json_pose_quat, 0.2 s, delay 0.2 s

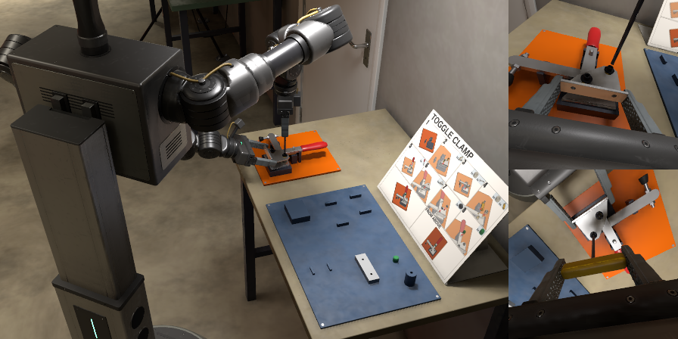R 542 -263 1044, 0 0 -100, 94 35 0, 79. L 528 -210 923, 58 -70 -41, -77 -64 0, 85. Camera -900 -823 2086, 71 33 -62, 41 -91 -2
{"right": {"position": [0.542, -0.263, 1.044], "rotation": [0.002, 0.571, 0.821, 0.000], "gripper": 0.079}, "left": {"position": [0.528, -0.210, 0.923], "rotation": [0.231, 0.758, -0.357, 0.494], "gripper": 0.085}}

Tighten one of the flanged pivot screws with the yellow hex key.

{"right": {"position": [0.542, -0.262, 1.042], "rotation": [0.003, 0.553, 0.833, 0.001], "gripper": 0.060}, "left": {"position": [0.528, -0.209, 0.923], "rotation": [0.231, 0.759, -0.356, 0.494], "gripper": 0.080}}
